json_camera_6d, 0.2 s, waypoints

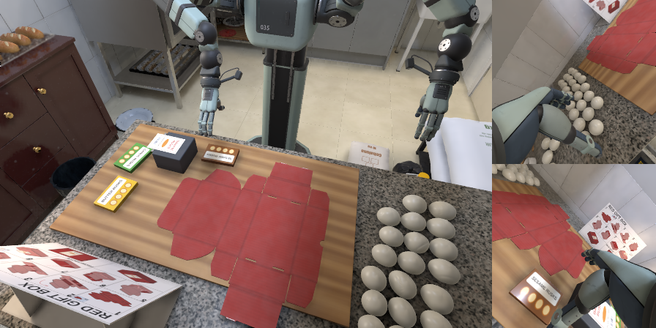R -98 -138 926, 14 68 72, -26 72 -64, 81, tips 13 -31 89, 18 110 90, 3 110 91, -11 111 88. L 482 -109 769, 2 66 75, 35 -71 62, 81, tips 13 10 103, 18 -89 104, 3 -89 105, -11 -90 102. Base. Camera 1514, -2 -67 -75
{"right": {"position": [-0.098, -0.138, 0.926], "rotation": [0.956, 0.096, -0.278, -0.259, 0.724, -0.640], "gripper": 0.081, "thumb": [0.013, -0.031, 0.089], "index": [0.018, 0.110, 0.090], "middle": [0.003, 0.110, 0.091], "ring": [-0.011, 0.111, 0.088]}, "left": {"position": [0.482, -0.109, 0.769], "rotation": [-0.937, -0.246, 0.248, 0.348, -0.705, 0.617], "gripper": 0.081, "thumb": [0.013, 0.010, 0.103], "index": [0.018, -0.089, 0.104], "middle": [0.003, -0.089, 0.105], "ring": [-0.011, -0.090, 0.102]}, "base": [0.000, 0.000, 0.000]}

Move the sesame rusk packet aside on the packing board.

{"right": {"position": [-0.098, -0.122, 0.945], "rotation": [0.956, 0.096, -0.277, -0.258, 0.724, -0.640], "gripper": 0.081, "thumb": [0.013, -0.027, 0.093], "index": [0.018, 0.106, 0.094], "middle": [0.003, 0.106, 0.095], "ring": [-0.011, 0.106, 0.092]}, "left": {"position": [0.482, -0.109, 0.769], "rotation": [-0.937, -0.245, 0.249, 0.348, -0.705, 0.618], "gripper": 0.081, "thumb": [0.013, 0.010, 0.103], "index": [0.018, -0.089, 0.104], "middle": [0.003, -0.089, 0.105], "ring": [-0.011, -0.090, 0.102]}, "base": [0.000, 0.000, 0.000]}
